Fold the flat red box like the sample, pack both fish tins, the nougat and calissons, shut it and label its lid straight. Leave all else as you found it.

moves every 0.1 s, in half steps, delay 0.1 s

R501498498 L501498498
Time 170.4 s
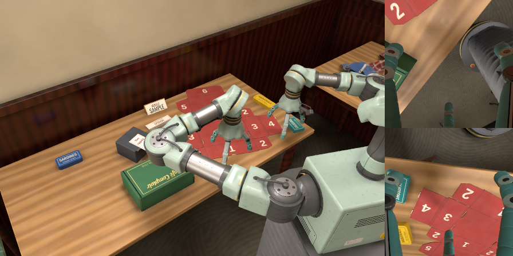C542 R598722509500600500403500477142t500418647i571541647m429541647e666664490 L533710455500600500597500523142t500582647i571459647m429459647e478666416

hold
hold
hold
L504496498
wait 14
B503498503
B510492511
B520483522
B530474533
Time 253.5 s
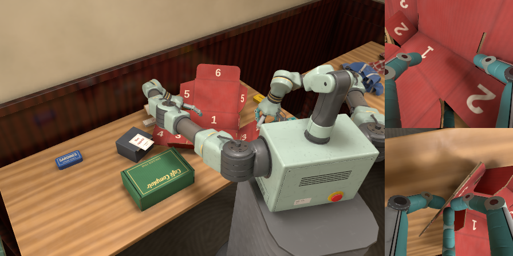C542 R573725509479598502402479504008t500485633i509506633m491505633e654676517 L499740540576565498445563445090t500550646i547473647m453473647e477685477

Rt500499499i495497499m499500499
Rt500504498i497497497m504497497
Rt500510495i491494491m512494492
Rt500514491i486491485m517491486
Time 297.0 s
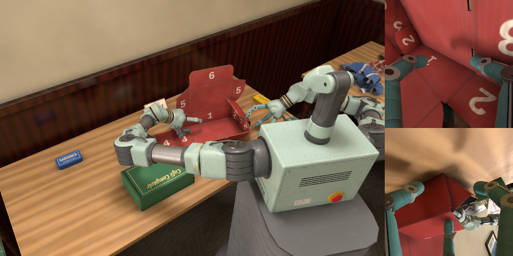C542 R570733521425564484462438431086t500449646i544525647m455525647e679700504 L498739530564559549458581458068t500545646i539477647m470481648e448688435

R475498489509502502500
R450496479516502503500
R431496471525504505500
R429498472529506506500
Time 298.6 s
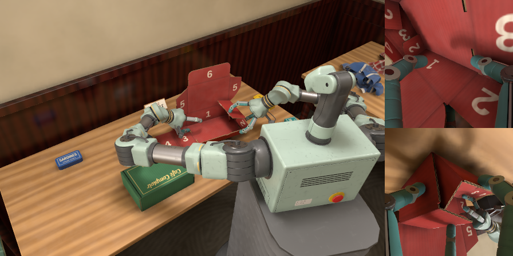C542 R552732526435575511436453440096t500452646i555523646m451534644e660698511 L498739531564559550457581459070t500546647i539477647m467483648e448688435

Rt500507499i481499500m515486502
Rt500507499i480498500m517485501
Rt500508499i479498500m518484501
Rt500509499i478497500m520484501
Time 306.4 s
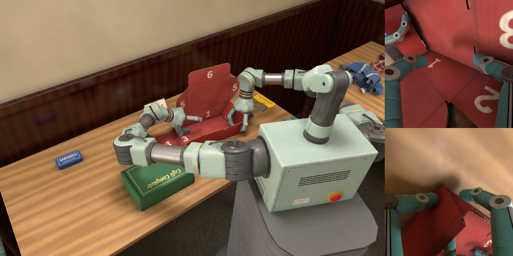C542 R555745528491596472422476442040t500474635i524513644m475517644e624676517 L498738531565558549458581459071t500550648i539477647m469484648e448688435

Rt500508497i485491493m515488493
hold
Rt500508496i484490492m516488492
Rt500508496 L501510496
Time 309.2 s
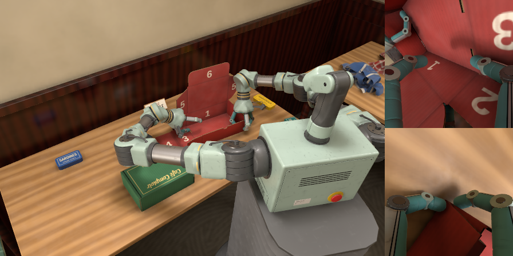C542 R559750529505591459421478442015t500487629i515507631m486508631e612678514 L498739531564559549458581459070t500546647i539477647m468481648e448688435

R498504499493496499500
R500508494488498498500
R499512492485498496500t500514488m509495495
R501516490482498493500
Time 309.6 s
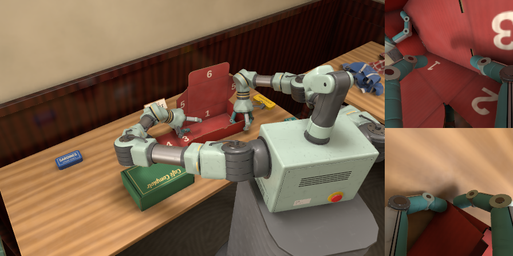C542 R560750530507590457422478441014t500488629i515507631m487508631e609679513 L498739531564558549458581459070t500546647i539477647m467481648e448688435

R502522488481498492500t500510494i484493486m513492487
R506528487476498491500
R507532482475500489500
R507532480476500491500t500511494i487494489m508492491e404568437
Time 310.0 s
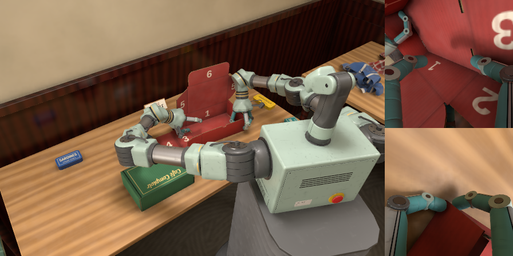C542 R559750530509588454423477441011t500487629i513506630m491509629e603680511 L498739531564558550457581460071t500546647i539477647m466482648e448689435

Re432560451
hold
R498506509498500499500e501498498 L498506509498500499500
Re510494506
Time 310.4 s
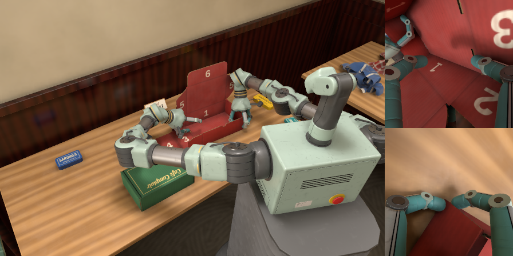C542 R558750532510589455422479440011t500486630i514505630m493508627e589686502 L498739530564558550457581460072t500547647i539477647m464483648e448689435

hold
hold
hold
Re515500507
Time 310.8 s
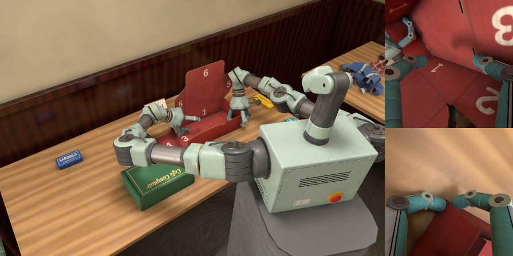C542 R557750536511590458423481439011t500487630i514505630m493509627e589684503 L496738532564558550458581459073t500549648i539477647m464484648e448688435

hold
L507510498502502501500
hold
hold
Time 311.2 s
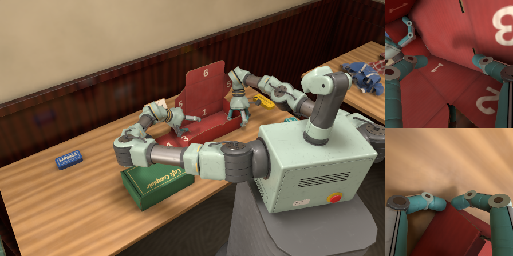C542 R557750535511590458423481439010t500487630i514505630m493509627e591683504 L497738532564559550458581459073t500549648i539477647m465484648e447688435

R513508475493508499500
R512504463492512501500e575466545
R513500451492516501500
R508500450493518502500
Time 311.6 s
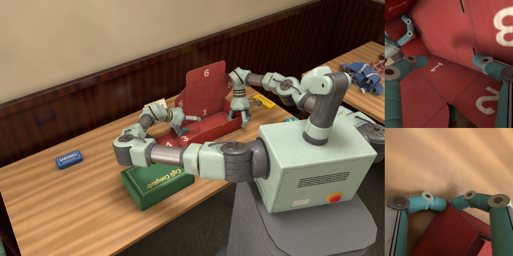C542 R558750533510590457421481441010t500487630i513505629m493509627e596679508 L497738532564559550458581459073t500549648i539477647m465484648e447688435

R509500452493518502500
R506500455493518502500
R505500457494518500500t500512491i489494490m507491492
R503500459494518500500
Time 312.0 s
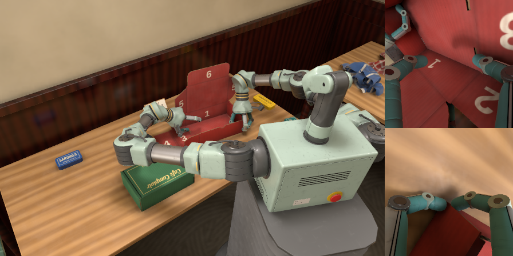C542 R558750526506589455417480449010t500487631i512506629m492509628e608675513 L497738532564559550457581459071t500549648i539477647m468482648e448688435

R504500461496518502500
R504500461496518502500 Lm504502499
R504500461496518502500
R502500463494516500500 Lm502502499
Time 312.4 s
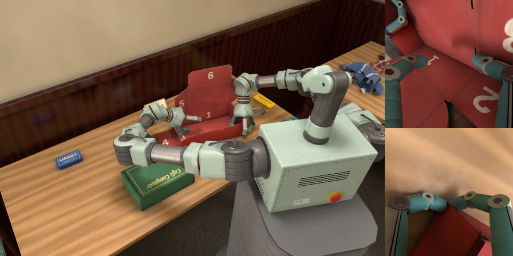C542 R558750520502589455412480456010t500487631i512505629m492509628e615673515 L497738532564559550457581459070t500549648i539477647m470482648e448688435

R502500473496512502500 L500516497
L500518497
L500520497
hold
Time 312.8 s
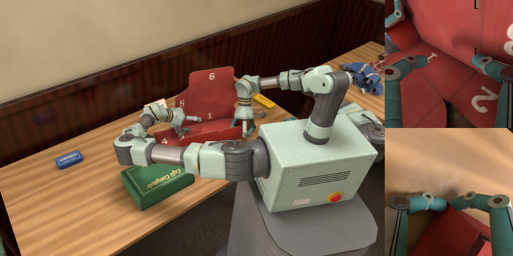C542 R557750517499589455410480461010t500487631i512505629m492510628e619673516 L497738532564558550457581460069t500548648i539477647m471483648e448688435

hold
Ri490494491
R504500498496502502500
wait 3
R505496497500498506500
R505494497504492511500
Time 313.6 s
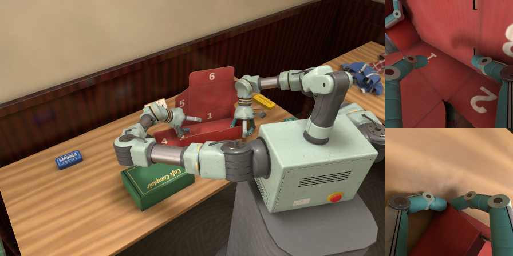C542 R557750516499589455410480461010t500487631i512505629m492510628e619674516 L497739531564559550457581459069t500547647i539477647m470482648e448688435

R507496495499492510500
R505502494493496505500
R505508491487498500500
R506512490484500497500i492493492m510490491
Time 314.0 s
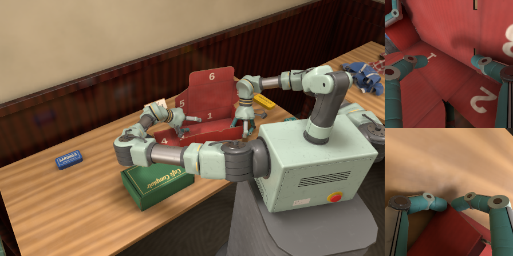C542 R558750516498589455412477458010t500488630i511506629m491510628e620673517 L497739531564559550457581459068t500547647i539477647m471483648e448688435

R507516488481498497500
R507520488481498497500
R507522488483500496500
R507522488484500497500t500511492i489495490m509491492
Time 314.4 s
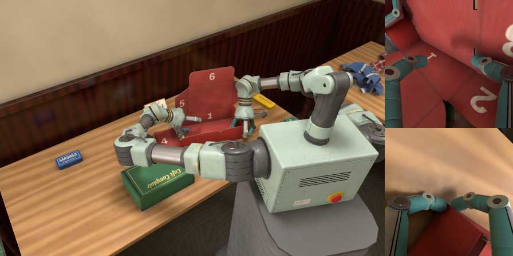C542 R558750516499588452413476458010t500488630i511505629m490510628e618675516 L497739531564559550457581460069t500547647i539477647m470483648e448688435

hold
hold
hold
R507526488481500492500t500508495i493496493m506493495
R507530488479500490500t500506496i495498495m504494497
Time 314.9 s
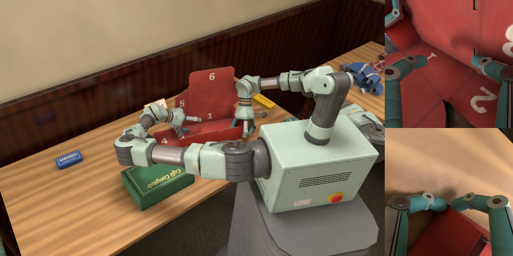C542 R558750516499588452413476458010t500488630i511506629m490510628e618675516 L497739531564559550457581460069t500547647i539477647m470483648e448688435

R507530488479502490500t500505497i497499496m502495498
Rt500504498i498500498m501496500
R507530488481500492500i499500498m500497500
Rt500503499i499500499
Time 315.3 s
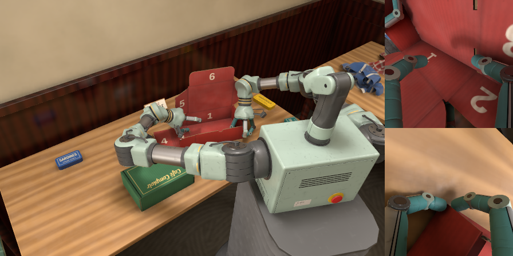C542 R558750516500587451412477459010t500487630i511506629m490509628e617675516 L497738531564559550457581460069t500547647i539477647m470483648e448689435

Rm499497500
Ri500501499
R510532488481500492500m499498501
R510536488479500490500t500502499m499498501
R512538486479500488500t500505499i498499500m501497501
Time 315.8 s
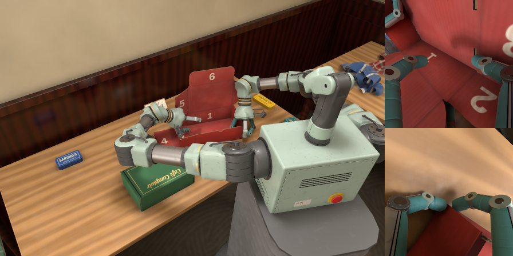C542 R558749516500587451412477458012t500487630i512507629m489509628e617675516 L497738531564559550457581460069t500547647i539477647m470483648e448689435

Rm501497500
R512540486
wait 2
R512542486478500489500
R512544486
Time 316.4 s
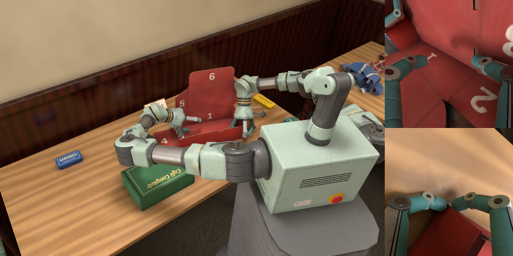C542 R558750516501587451412478459011t500488631i512506629m489509629e616675516 L497738531564559550457581460069t500547647i539477647m470483648e448689435

R513544485479500488500
hold
R513544485478500489500
hold
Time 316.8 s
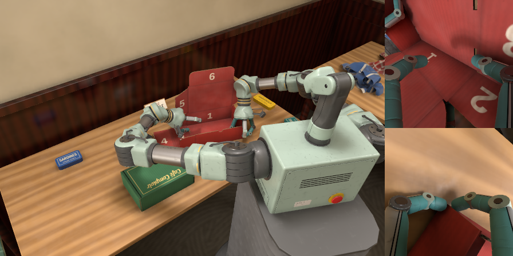C542 R558750516503587451411479459011t500488631i512506629m489509629e615675515 L497738531564558550457581460069t500548647i539477647m470483648e448689435

hold
hold
hold
R512534486490502497500t500507496i495498497m504495497 L493510499503522505500t500503499i503498500m492495499
R510530488502502501500t500508496i494497496m506494496 L487504497509544511500t500508499i496502499m496498498
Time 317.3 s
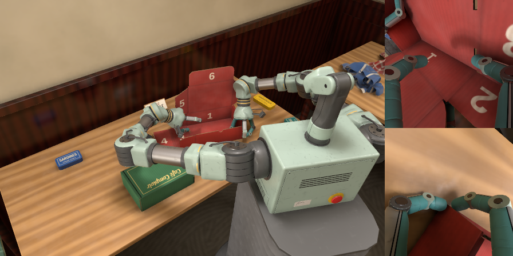C542 R558750515503587451411480459011t500488631i512506629m489509629e614675515 L497738531564558550457581460069t500548647i539477647m470483648e448689435

R511524491509502505500i494497496 L481494497514562517500t500503500i490506498m502501498
R508516491516502509500 L478482498516566518500i503499500m492495500
R508510491522504511500t500507495 L474476497507556516500t500505501
R506502492525504513500 L466470497494536510500t500505500
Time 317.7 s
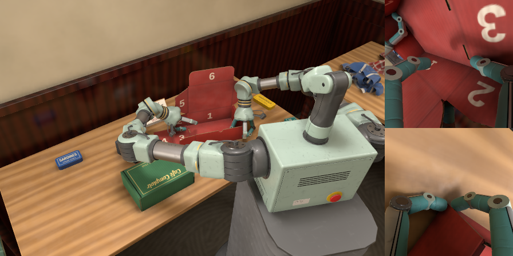C542 R558751516501591458412481457010t500489631i511506629m490510628e619673517 L495739531571562534442579479067t500546647i535480646m466481646e450688442

R504496495528502513500 L453466497476506504500t500501500i503498500
R503492497530502514500 L442466498460478501500
R500488500532502514500 L433464496452460499500t500499500
R502484501532502514500t500506496i498499499m504494497 L432462490453456503500
